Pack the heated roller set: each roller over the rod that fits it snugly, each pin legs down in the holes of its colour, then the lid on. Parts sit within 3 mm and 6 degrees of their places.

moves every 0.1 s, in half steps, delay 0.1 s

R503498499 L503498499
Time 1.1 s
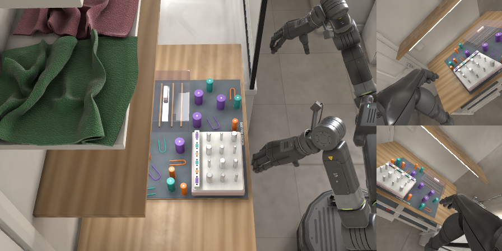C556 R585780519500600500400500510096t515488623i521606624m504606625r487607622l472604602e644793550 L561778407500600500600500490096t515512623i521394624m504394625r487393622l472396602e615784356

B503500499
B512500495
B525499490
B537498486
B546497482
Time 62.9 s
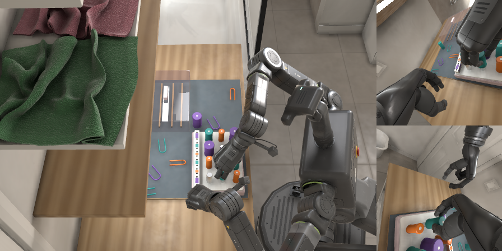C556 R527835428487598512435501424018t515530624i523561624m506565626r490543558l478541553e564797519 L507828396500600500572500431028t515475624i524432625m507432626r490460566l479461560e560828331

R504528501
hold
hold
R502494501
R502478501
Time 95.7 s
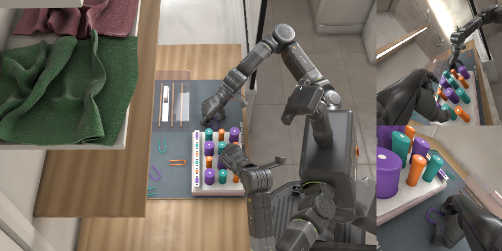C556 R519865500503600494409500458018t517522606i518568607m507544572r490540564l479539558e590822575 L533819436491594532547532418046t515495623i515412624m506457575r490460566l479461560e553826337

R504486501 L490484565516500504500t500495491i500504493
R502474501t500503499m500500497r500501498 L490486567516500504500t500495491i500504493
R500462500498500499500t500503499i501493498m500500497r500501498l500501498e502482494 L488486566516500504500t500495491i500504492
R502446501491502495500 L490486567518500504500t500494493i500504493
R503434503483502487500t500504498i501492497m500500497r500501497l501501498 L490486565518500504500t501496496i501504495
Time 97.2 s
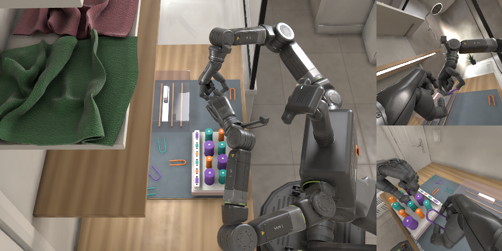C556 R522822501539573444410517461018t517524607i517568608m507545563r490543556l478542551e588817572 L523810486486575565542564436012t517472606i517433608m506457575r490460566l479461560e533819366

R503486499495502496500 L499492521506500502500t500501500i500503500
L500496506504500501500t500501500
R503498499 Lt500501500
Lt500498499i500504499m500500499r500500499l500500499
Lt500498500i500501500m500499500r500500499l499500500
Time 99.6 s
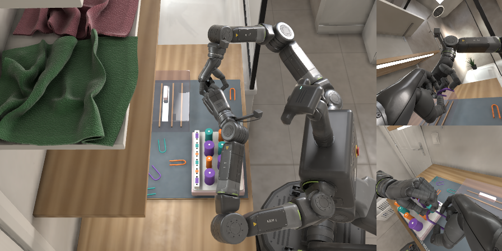C556 R522819501541569440410519461018t517524607i517568608m507545563r490543556l478542551e587816571 L520815497487571569542567439006t517468606i518438608m506457575r490460567l478461560e528824374

hold
Li500505500
Li500505500
Lt500499500i501505500
Lt500502500i500501500
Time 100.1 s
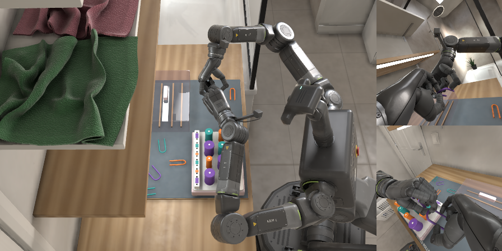C556 R522819501541569440410519461018t517524607i517568608m507545563r490543556l478542551e587816571 L520815497487571569542567439000t517463606i519445608m506457575r490460567l478461560e528824374

Lt500499499i500502498m500500499r500500499l500500499
Lt501497498i501503497m500500497r500500497l501500497
hold
Lt501496498i501504498m500500497r500500497
Lm500500497r500500497l501500497
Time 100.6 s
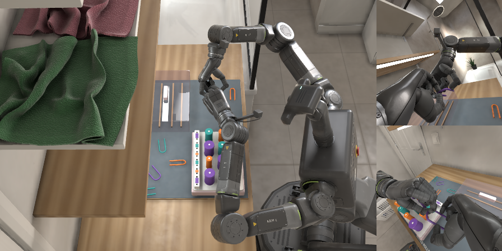C556 R522819501541569440410519461018t517524607i517568608m507545563r490543556l478542551e587816571 L520815497487571569542567439000t518463605i519447607m506457572r490460564l479461558e528824374

Lm500500497r500500497
Lm500500497r500500497
Lm500500497r500500497l500500498
Rt499503499i501494497 Lm500500497l500500498
Rt499501499i500498499 Lm500500497r500499497l500500498
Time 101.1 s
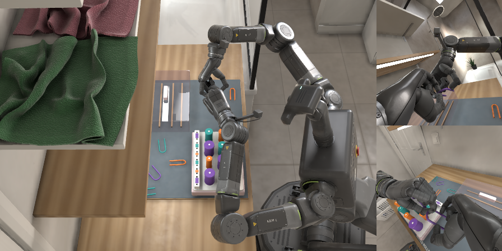C556 R522819501541569440410519461018t517524607i517568608m507545563r490543556l478542551e587816571 L520815497487571569542567439000t518463605i519447607m507456567r490460560l479461554e528824374

Rt500499500i500501500
Rt500498500 Lm500499497l500499499
Rt500497500i500502500
Rt500497500i500504500m500500501 Lr499499499l500499499
Rt499495500i499507500m500499505r500498504l500500503
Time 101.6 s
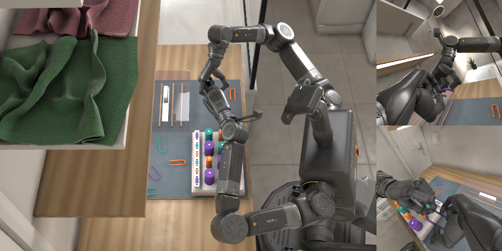C556 R522819501541569440410519461021t517521607i517569608m507545563r490543556l478542551e587816571 L520815497487571569542567439000t518463605i519447607m507456563r490459557l479460552e528824374

Rt499497500m500500506r500499504l501498505
Ri499504499m500500506r500500505l501497506 Lr500498499l500499499
Rt500500499m500500506r500499505l500498503
R500496500r500499505l500500502
R493482512m500499503l500500502
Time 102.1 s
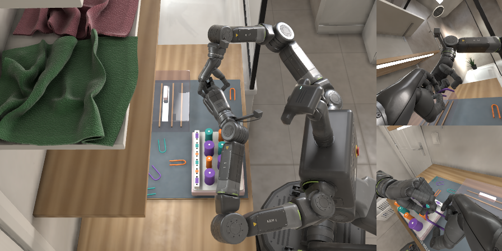C556 R522819501541569440410519461027t516518607i516576607m507544572r490541563l478540557e587816571 L520815497487571569542567439000t518463605i519447607m507455563r490457556l478459551e528824374

R484468524l501499503
R480460531m500500501r500500501
R481462527 L501498496
R489474517 L500500489497496497500
R497488503 L498502478494492493500
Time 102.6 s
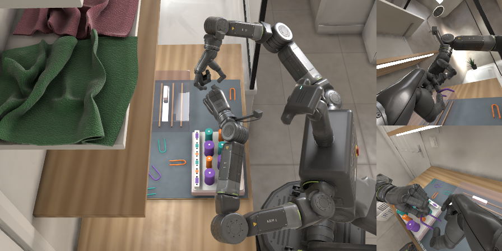C556 R518812507541569440410519461027t516518606i516576607m507544574r490540566l479539560e584813567 L520815497487571569542567439000t518463605i519447607m507455563r490457556l478459551e528824374

R494502493503500503500 L492504459487484489500e516476474
R484508485509502505500 L487506439482476485500
R468518473516504508500i500499500 L481508420478468479500
R453528461522506510500i500500501 L476514405473462475500
R436540450529508515500t500502500i500497500m500500499r500500499l500500499 L472514398470458472500
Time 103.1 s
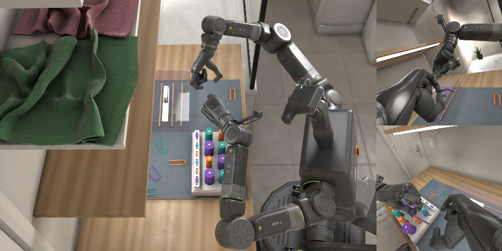C556 R514813505538573444409519463027t516518606i516576607m507544574r490540566l479539560e582812565 L518817485485580558558555440000t518463605i519447607m507455563r490457556l478459551e532819368

R427546445533508519500t500501500i500499500m499500500r501500500l500501500 L473514396468456471500
R423548439537508520500t500502500i500498499e457474432 L473514396469456469500e527470474
R419550437539510521500t501500500m500500501r500500501 L471516395468458471500e526474478
R419550437539512521500 L471516397468458471500e521478484
R419550437537510520500l500499500 L471516397468456471500e516480491
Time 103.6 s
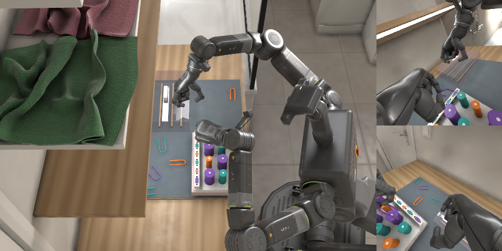C556 R495826493523591465404514474024t516519606i516574607m506544574r491540566l479540560e572807551 L510823458491595531588522457000t518463605i519447607m507455563r490457556l478459551e539813359

R421554438537510520500t499502500i500498500m500500499r500500499l500500499 L471518397468456471500
R422554441537510520500t500501500i500500501m500499500r500500499l500499500 L469518401468458471500
R431558446533508519500t500502500i500498500m500500499l501500499 L473520413471464474500
R442562457526508516500t500500501i500501500m500500501l501500500 L479522430477472481500
R459572472517506511500t500499500r500500501 L488528457485480488500
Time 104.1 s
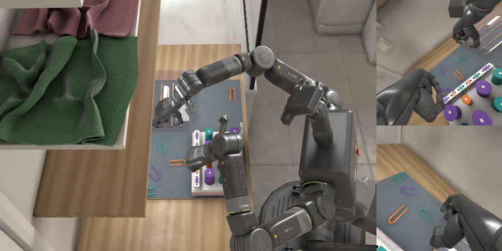C556 R473841477504600497401504485022t517521606i517573607m506543574r490540566l479539559e560807524 L503828430511599505599489492000t518463605i519447607m507455563r490457556l478459551e542810356

R480572486510504508500t500499500 L494530481491490495500
R493564495 L501520498
R500548500501500503500 L502506501
R504526501 L504498501500500500500
hold
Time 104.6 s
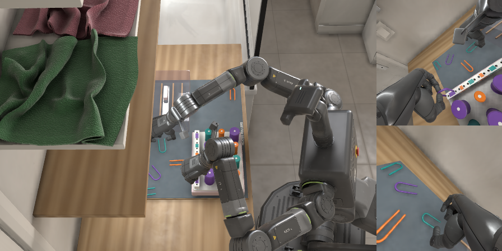C556 R468857474500600503401500487024t517520606i517574607m506544575r490540566l479539559e557811523 L502834426515599500599485500000t518463605i519447607m507455563r490457556l478459551e542812356

R502498501
hold
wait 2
R504496501
R505496504 L502496505
hold
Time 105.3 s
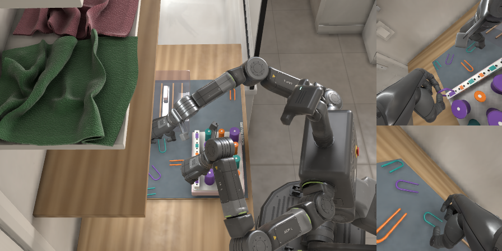C556 R468858474500600503401500487024t517520606i517574607m506544575r490540566l479539559e557811523 L502834426516599500599484500000t518463605i519447607m507455563r490457556l478459551e542812356

R503496503
hold
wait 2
L504506501501498503500e503498497
L506514502
L506518502501498503500
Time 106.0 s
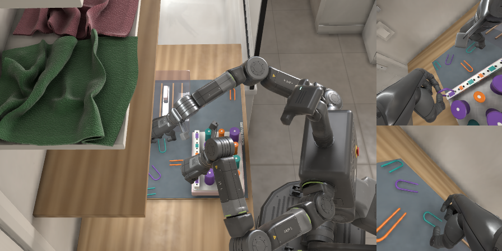C556 R468858475500600503401500487024t517520606i517574607m506544575r490540566l479539559e557811523 L502834426515599501599485500000t518463605i519447607m507455563r490457556l478459551e542811356

L504516501
L502516501
L502516501
L502518501
L504518501
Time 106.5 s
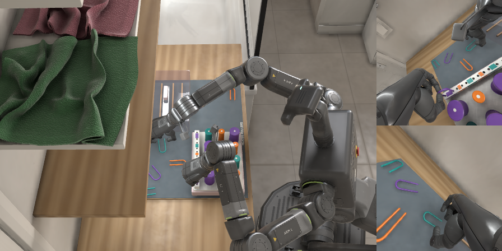C556 R468858475500600503401500487024t517520606i517574607m506544575r490540566l479539559e557811523 L502839426514599501599486501000t518463605i519447607m507455563r490457556l478459551e542814354

hold
hold
hold
R502510501 Lt500495498i500504498
R502524501 L502498501t501495498i501505498
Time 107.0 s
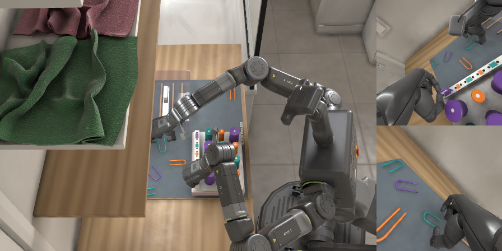C556 R468858475500600503401500487024t517520606i517574607m506544575r490540566l479539559e557811523 L502842426514599501599486501000t518463605i519447607m507455563r490457556l478459551e542815353

R502532501 Li501505498
R503528503 Lt501495498
R503522503
R504512501t500503500i500498500
R502504501t501509500i501492501
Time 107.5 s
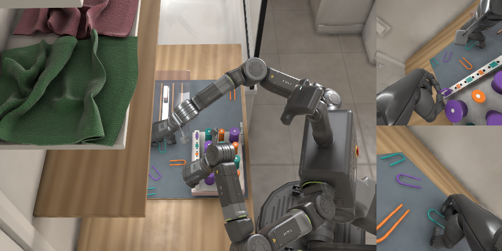C556 R468865475500600503401500487023t517520606i517574607m506544575r490540566l479539559e556814524 L502842426514599501599486501000t518463605i520447608m507455563r490457556l478459551e542815353

Rt501512500i501489501
Rt501510500i501489501
Rt500506500i500495500
Rt499496498i500498498m500500499r500500499
Rt500498497i501496497m500500497r500500497l500500498
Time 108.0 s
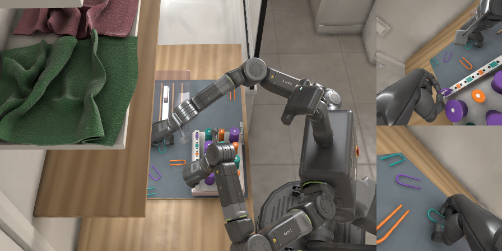C556 R468864475499600503401499487012t517528608i517567609m506544575r490540566l479539559e556814524 L502842426514599501599486501000t518463605i520447608m507455563r490457556l478459551e542815353

Rt500501497i501493497
Ri501495499m500500497r500500497l501500497 Lt500496498i500504498
Rt500505499i501494499m500500497r500500497 Lt500499499i500502499
Rm500500497r500500497l501500498 Lt500501500i500499500
Ri501493498m500500497r500500497l500500498 Lt500501500
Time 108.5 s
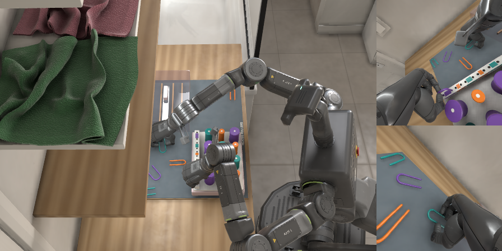C556 R468865475499600503401500487013t518527606i518566607m506544570r490540562l479539556e556814524 L502842426514599501599486501000t517463605i519447608m507455563r490457556l478459551e542815353

Rm500500497r500500497l500500498 Lt500502500i500498500
Lt500502500i500497500
Rm500500497r500501497l500501498 Lt501505502i500496500
Lt500503500i499494500m500501502r500501502l500501501
Rm500500497l500501498 Lt500501500m500501506r500502504l500501503
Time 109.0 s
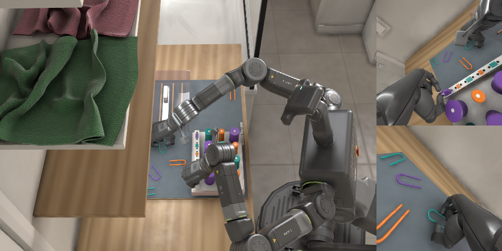C556 R468865475499600503401500487013t517527606i517566607m506544565r491541558l479540553e556814524 L502842426514599501599486501004t518468607i519442608m507456563r490457556l478459551e542815353

Lr500501503
R504500501m500501498r499501499l500501499 Lm500500506r500501506l501501506
R504494501 Lm500500506r500501505l501500504
R504484501 Lr500500504
R504466501r500502499 Lr500500502l500500502
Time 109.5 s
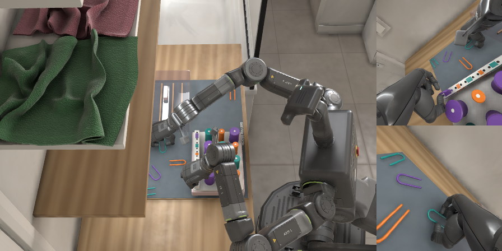C556 R468864475500600503401500487013t518527606i517566608m506545563r490541557l478541551e556814524 L502842426514599501599486501004t518467606i518439608m507457573r490459564l479460557e542815353

R504448501 L504492501r500500502
R506430502 L504474501
R511418504496500499500 L504454506
R525418512488498491500 L511444528505508504500l501501501
R541428522478496485500 L519442552512520507500
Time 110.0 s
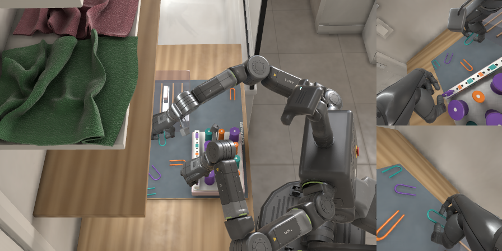C556 R470847475502600500401502487013t518527606i517566608m506545563r490543556l478541551e558808523 L503834428513599502599487499004t518467606i518439608m507457574r490459566l478461559e542812356

R557442535469496480500 L527450576518530509500e493484523
R572452540462494475500e527498575 L531458593521536512500e490486526
R584462544456492470500e531510587 L536464603523538513500e484494530
R589466547452492469500 L538466604525540514500i500499500e481500533
R593472548451492466500 L538468604525542512500e480502535
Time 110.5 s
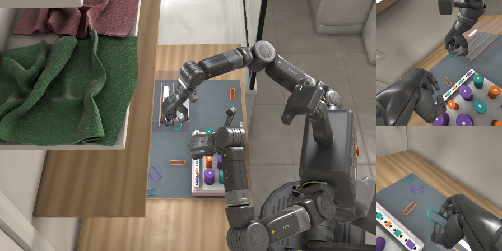C556 R488836484523592469404517478013t518527606i517566608m506545563r490543556l478541551e566809543 L510824451507598517595499468004t518467606i518439608m507457574r490460566l479461560e539809363

R593472548449492466500 L537466606525542512500
R594474546449490466500 L537466606525542512500
R592476545449490466500 L536466603527540514500t500501501
R591476543451490466500 L533468600525538514500
R588478540454492468500 L532470596524538511500e477512549
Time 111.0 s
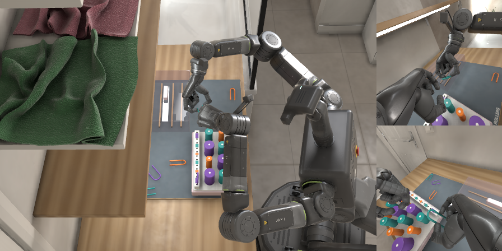C556 R512828494549561438413530461013t518527606i517566608m506545563r490543556l478541551e576821564 L518816478505594535577519439005t518468607i518438608m507457574r490460566l479461560e533810374

R576480535461492473500 L527476581520532510500e482510542
R560484527468494477500 L522480562518526509500
R543488516479496483500 L516484542513518505500
R527494508487498489500 L510490525507510503500
R512496502494498493500 L505494510504504501500
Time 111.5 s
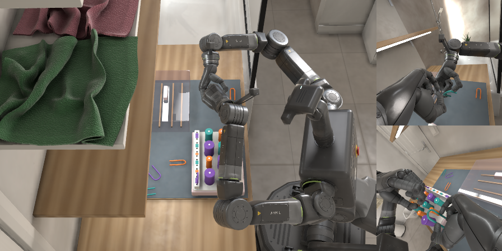C556 R526824500560536428420533450013t518527606i517566608m506545563r490543556l478541551e584829573 L523812493508589545561531428006t518468607i518438608m507457574r490460566l479461560e530812383

hold
hold
hold
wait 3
R502500494 L500500494
R500500494
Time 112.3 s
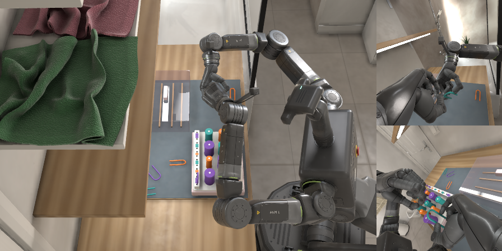C556 R526824500561534428421534449013t518527606i517566608m506545563r490543556l478541551e584829573 L523812494508589546561532427006t518468607i518438608m507457574r490460566l479461560e530812383

hold
hold
hold
L502506505496502499500
L503516510493502497500
L503524514491502495500
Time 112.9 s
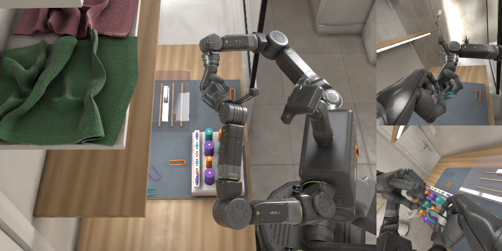C556 R526824500561534428421534449013t518527606i517566608m506545563r490543556l478541551e584829573 L523812494508589545561531427006t518468607i518438608m507457574r490460566l479461560e530812383

R503498499 L503526514493502495500
L504524512
L505520508
L505512504
hold
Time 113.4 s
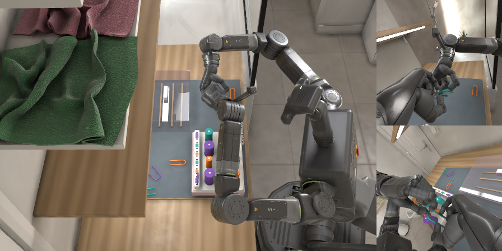C556 R526824500561534428421534449013t518527606i517566608m506545563r490543556l478541551e584829573 L524819497511591540560526425006t518468607i518438608m507457574r490460566l479461560e528814387

hold
Lt500497500i500503500
Lt500495500i500505500
Li500505500
Li501505500
Li501505500
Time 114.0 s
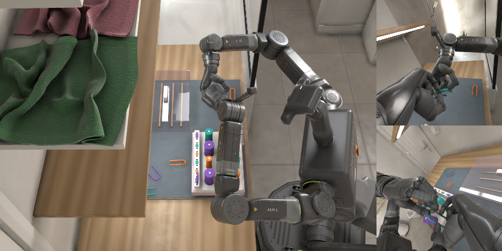C556 R526824500561534428421534449013t518527606i517566608m506545563r490543556l478541551e584829573 L524819497511591540560526425000t518464607i518443608m507457574r490460566l479461560e528814387

Lt500499500i501505500
Lt500501500i500502500
Lt500500498i500502498
Lt500497497i500503497m500500497r500500497l500500498
Lt501496497l501500497
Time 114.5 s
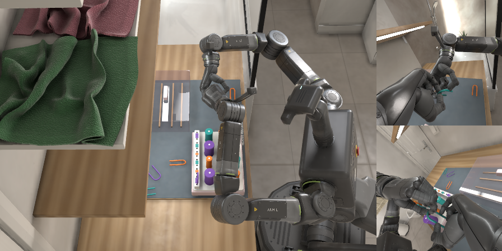C556 R526824500561534428421534449013t517527606i517566608m506545563r490543556l478541551e584829573 L524819497511591540560526425000t517464607i519446608m507457574r490460566l479461560e528814387

Lt501495498i501504498m500500497r500500497
Lm500500497r500500497l501499497
Lm500500497r500500497
Lm500500497l500500498
Lm500500497r500500497l500500498
Li500504498m500500497l500500498
Rt500502499i501497498
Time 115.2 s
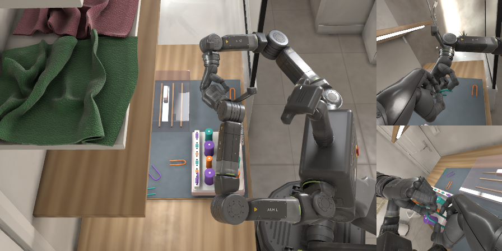C556 R526824500561534428421534449013t518527606i517566608m506545563r490543556l478541551e584829573 L524820497511591540560526425000t518463606i519447608m507456566r490460559l479460553e528814387

Rt499500500i500499500 Lm500500497r500499498l500499498
Rt500499500i500501500
Rt500498500i500502500
Rt500497501i500503500 Lm500499499r499499499l500499499
Rt499495500i499506500m500499503r500499502l500499502
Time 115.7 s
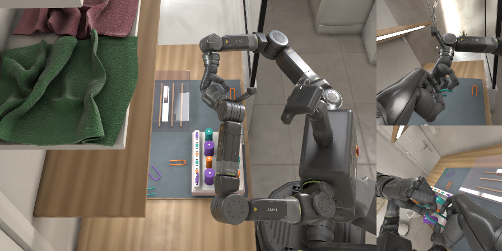C556 R526824500561534428421534449015t518525607i518567608m506545563r490543556l478541551e584829573 L524819497511591541560526425000t518463606i519447608m507456563r490459557l479459552e528814387

Rm500500506r500500504l500499504
Rm500500506r500499503l500499503 Lm500499500r500498499
Ri500502500m500500506r500498506l501499505
Rm500499505r500498505
R495494507m500499504r500500503l501499504
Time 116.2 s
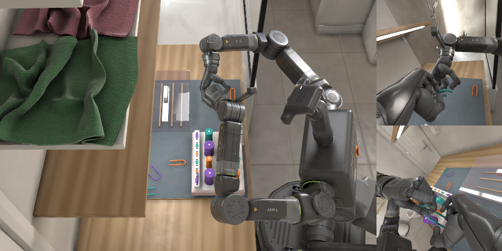C556 R526824500561534428421534449022t517521607i517573608m506544571r490541563l479539557e584829573 L524819497511591540560526425000t518463606i519447608m507455563r490457556l478459551e528814387

R481486523m500500503r500500502l500500502
R470480534r500500502e481486482
R467478537l500500501
R480486531503500503500 L500498494498498499500
R497500520509502505500 L497496484496492499500
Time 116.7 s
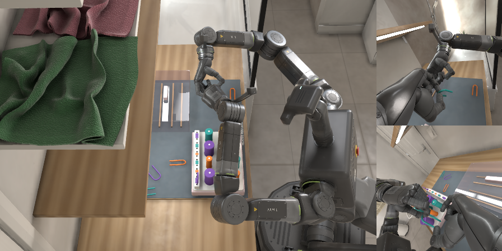C556 R519821508561535429421534449023t517521607i517573608m506544574r490541566l479539560e580827570 L523820497511591540561526425000t518463606i519447608m507455563r490457556l478459551e528814387

R513514516517506511500i500499500 L490498470493484497500e511482483
R525528518526510516500 L483500453487478495500
R534538523536514522500t500501500 L475502435481470493500
R538550529544516525500 L468502420476460489500
R539552532548518527500i500499500 L464504409473454488500
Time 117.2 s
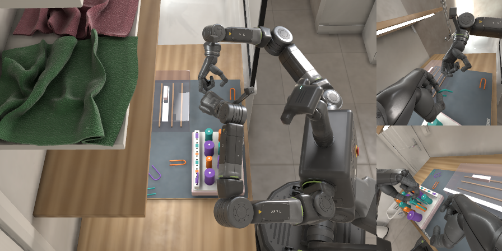C556 R524828513550556434413533462022t517521607i517572608m506544574r490541566l479539560e588825575 L519820487509594533574516435000t518463606i519447608m507455563r490457556l478459551e531810382

R541554533550518527500 L460504402471452487500
R542554531550516527500t500501499i500498499e571494527 L460506402471452487500e524470477
R542556531549516529500t500501500i500499500 L458504401471450487500
R543556529549516529500 L460506402470452489500
R543558529550518527500 L461510406472454489500
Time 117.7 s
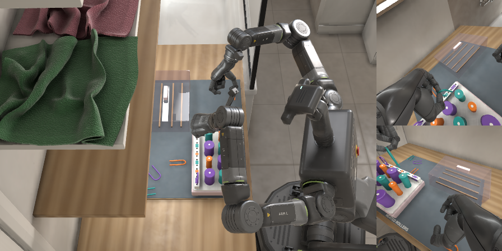C556 R533844522523588459403520488020t516523606i517571608m506544574r490541566l479539560e607824583 L509822462511599513595494471000t518463606i519447608m507455563r490457556l478459551e537803375

R537554527547516524500 L466522421476460489500
R532548523539514521500 L473534436480468490500
R525534518532510518500 L482544457485478494500
R517522511521506512500 L493544478e495514490
R511510504512504507500 L500534494e498508493
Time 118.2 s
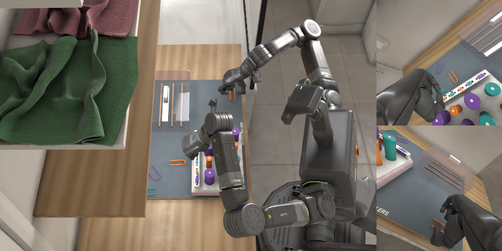C556 R540856530502599489400502504020t516523607i517571608m506544574r490541566l479539560e619828587 L502830445517599500599483500000t518463606i519447608m507455563r490457556l478459551e538803372

R506504500 L503516499
hold
hold
hold
L503508499504502501500
L503516499506504502500
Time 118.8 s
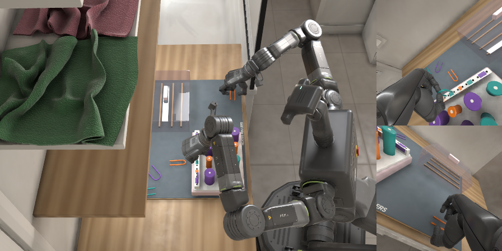C556 R541858530500600493400500505020t516523607i517571608m506544574r490541566l479539560e620829587 L502833445516599500599484500000t518463606i519447608m507455563r490457556l478459551e537805371

L501520496
L501516496502502501500
L501516498t500496499i501505497
L501516498
L501518498
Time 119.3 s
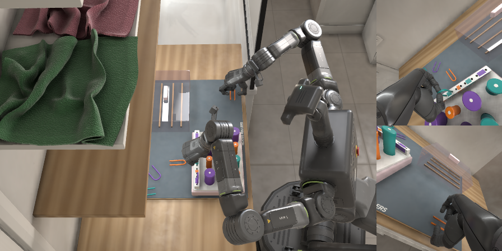C556 R540858530500600493400500505020t516523607i517571608m506544574r490541566l479539560e620829587 L502838445515599502599485498000t518463606i519447607m507455563r490457556l478459551e537808369

L503520499
L503514499
hold
hold
hold
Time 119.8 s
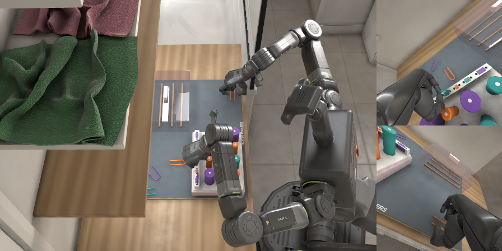C556 R540858530500600493400500505020t516523607i517571608m506544574r490541566l479539560e620829587 L502842445515599502599485498000t517463606i519448607m507455563r490457556l478459551e536809368

R500512500 Lt500498499i500502499
R500524500 Lt500499500i500501500
R500532500502502501500e506504502 Lt500501500i500499500
R501528498 Lt500502500i500498500
R501520496 Lt500503500i500498499
R503512499t500502500i500497500 L503494499t500503500i500497500
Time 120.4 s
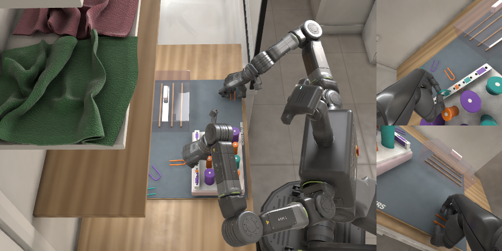C556 R540864531499600493400500506020t516523607i517571608m506544574r490541566l479539560e621830587 L502842445515599502599485498000t517465607i519446608m507455563r490457556l478459551e536809368

R502504501t501508500i501491500 L501476498t500504500i499495500m500500501r500501501l500500501
Rt501511500i501488500 L501456503500502500500t500501500i499495500m500501505r500502504l500501503
Rt501511500i501489500 L506442524500510500500m500501506r500501503
Ri501495500 L512438547501520498500i500498500m500500506r500502506l501502506
Rt500497499i501498499 L517444573499532497500m499500506r500501504l500500504e495470564
